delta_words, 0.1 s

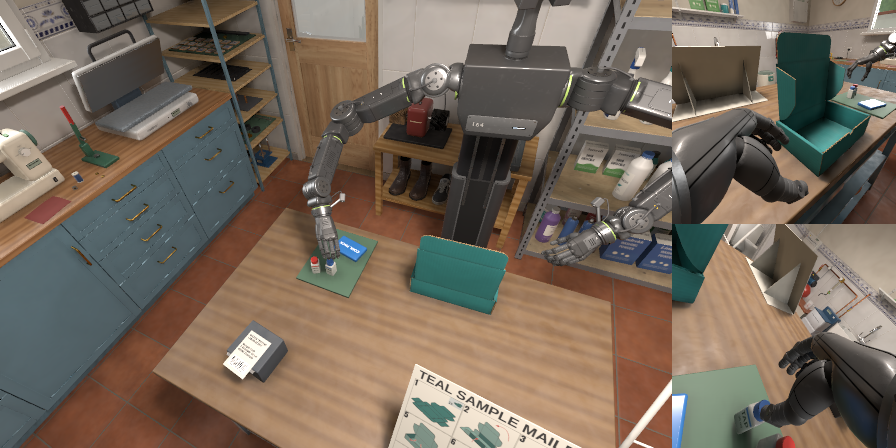R -84 858 722, 4 98 -17, 22 -18 -96, 48, tips 12 9 105, 18 69 105, 3 70 105, -10 70 102, -23 72 92. L 550 828 655, -55 74 39, 68 12 72, 48, tips 13 -9 104, 18 -70 106, 3 -70 105, -10 -70 102, -23 -72 92. Base. Camera 1832, -6 71 70, 100 9 0

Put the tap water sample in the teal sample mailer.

R left 20 down 2 tipaway 0t500500500i500500500r500499500l500499500 L right 0 tipaway 0t500501500m500500500r500500500l500501500 B500500500
